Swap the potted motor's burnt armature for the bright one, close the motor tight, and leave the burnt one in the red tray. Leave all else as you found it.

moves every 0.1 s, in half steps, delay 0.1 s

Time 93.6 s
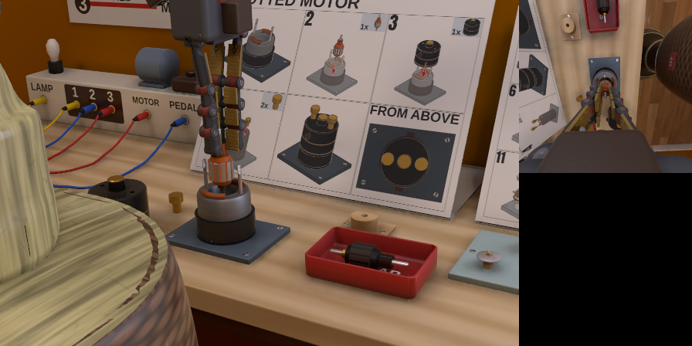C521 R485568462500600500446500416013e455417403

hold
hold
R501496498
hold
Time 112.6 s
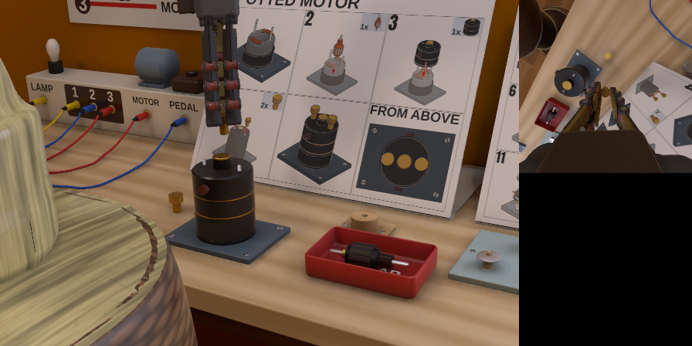C521 R486563479500600501471499596018e457418409

R524496388498426499500
R517508415498440499500
R510518446497456501500
R504516476497474501500
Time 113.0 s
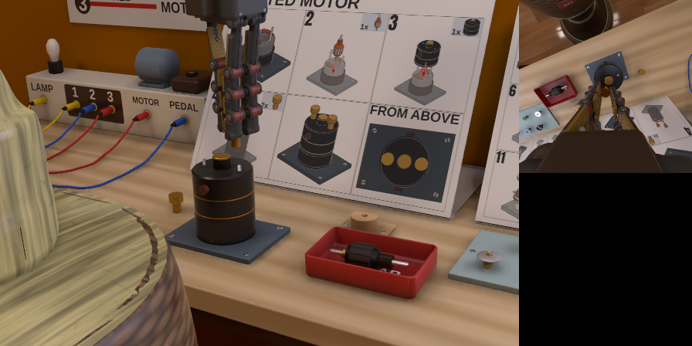C521 R490563461500600502433499574018e456416399

R503506492
hold
hold
hold
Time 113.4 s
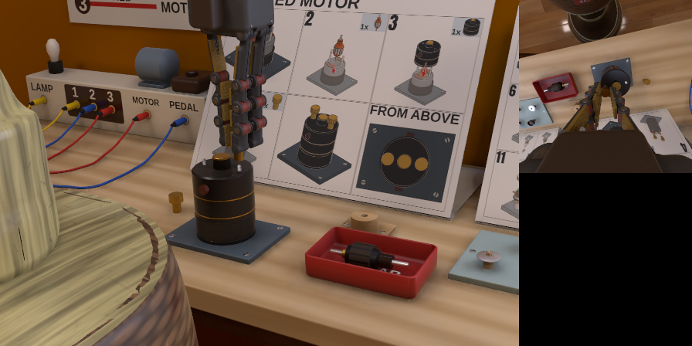C521 R490565458500600500425500566018e457416400

hold
R501500498
R502504497
R501506496
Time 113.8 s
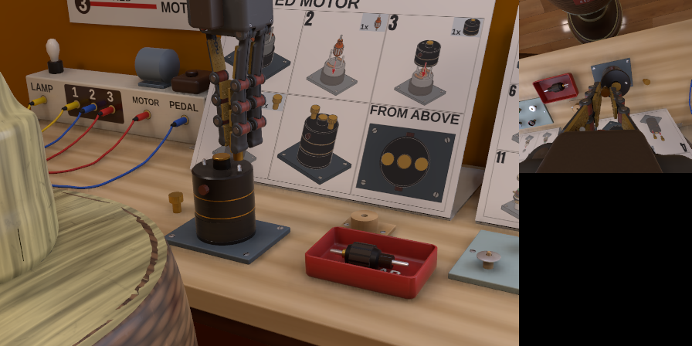C521 R490566458500600500425500566018e457416400

R501506496
R499506497
R501506498
R501506498
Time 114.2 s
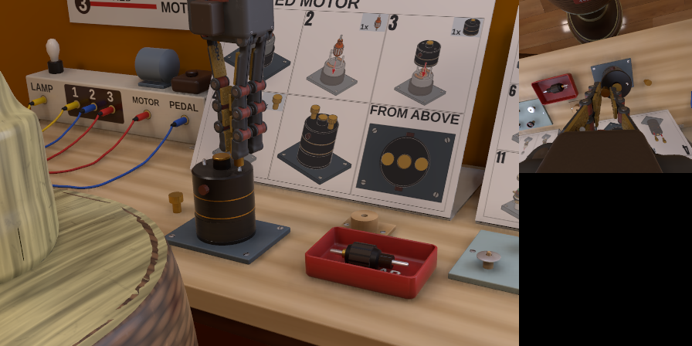C521 R490568458499600500425500566018e458417401

R499506497
R499496497
hold
hold
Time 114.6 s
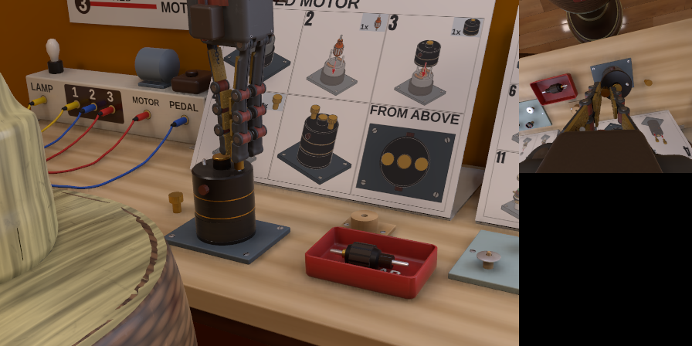C521 R490568458500600500425500566018e458417401

hold
hold
hold
R502498497500506500505
R502498497500520500500
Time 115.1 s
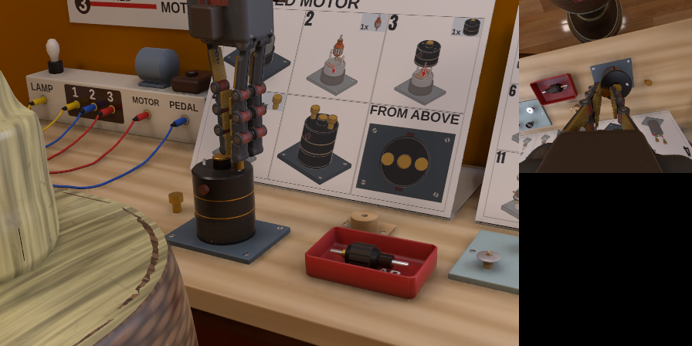C521 R490568458500600500426500567018e458417401

R502498497500558500500
R502498497498598499500
R502498497498624499500
R502498497498628499500
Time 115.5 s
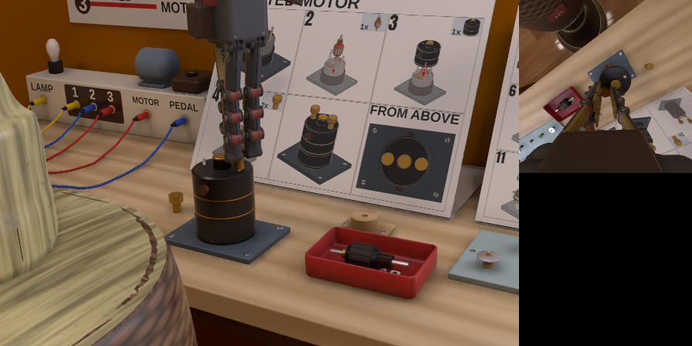C521 R490568458499600500464500593018e458417401

R502498497498630499500
R501498496498628499500
R501498496498628499500
R501498496498628499500
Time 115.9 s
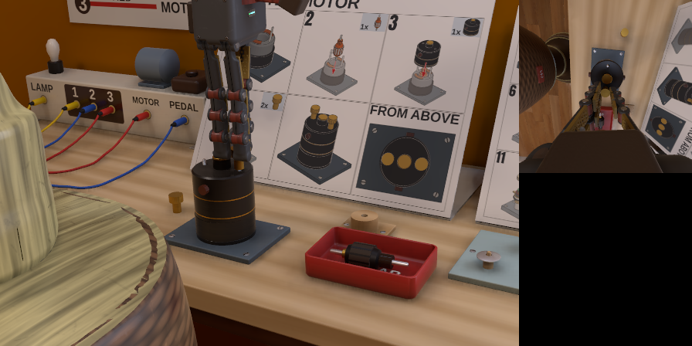C521 R490568458500600500551500586018e458417401

R501498496498630499500
R501498496500630500500
R501498496500630500500
R501498496500628500500
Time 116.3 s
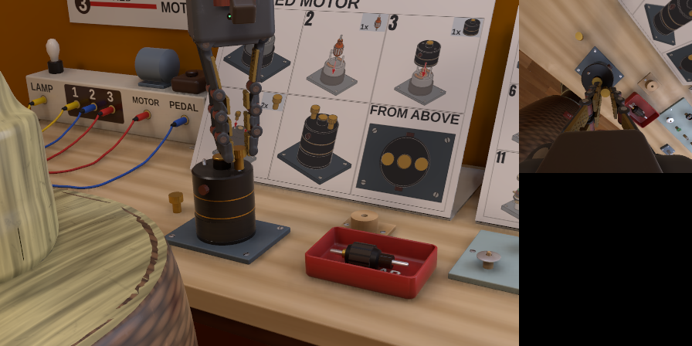C521 R490568458500600500599500514018e458417401

R501498496498628499500
R501498496500628500500
R501498496500628500500
R501498496500630500500
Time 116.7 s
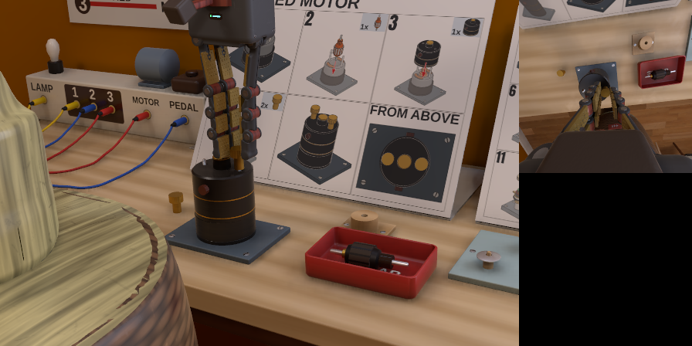C521 R491568458500600500565500424018e458417401

R499498497500630500500
R499498497500628500500
R499498497498628499500
R499498497498628499500
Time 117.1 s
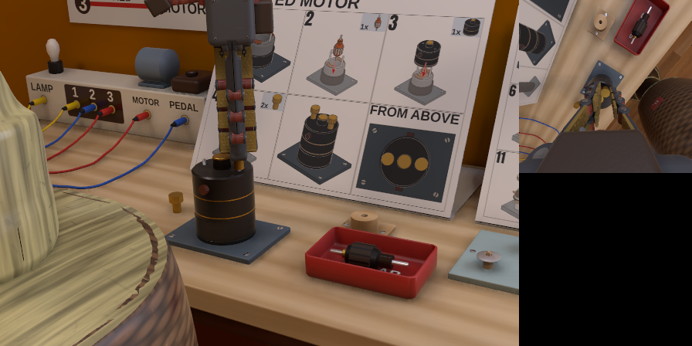C521 R490568458500600500492500400018e458417401

R499498497500630500500
R499498497500630500500
R501498498500630500500
R501498498500628500500
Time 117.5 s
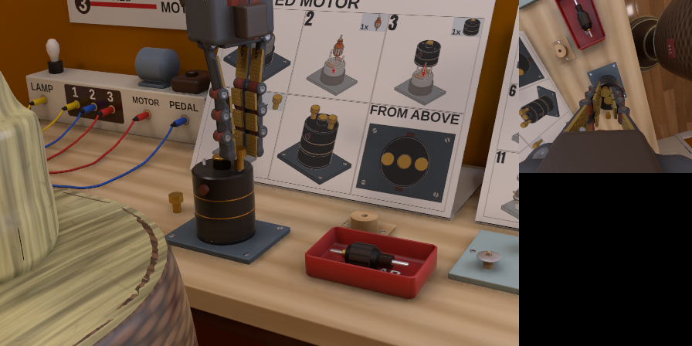C521 R490568458500600500417500444018e458417402

R502498497500628500500
R502498497500620500510
R502498497500574500508
R502498497500522500500
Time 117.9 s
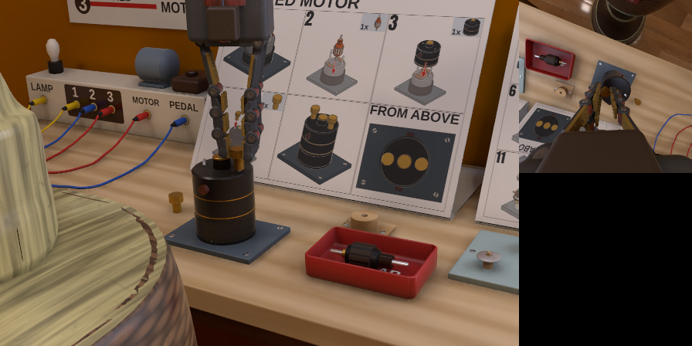C521 R490568458499600500404499528018e458417402

hold
hold
hold
hold
hold
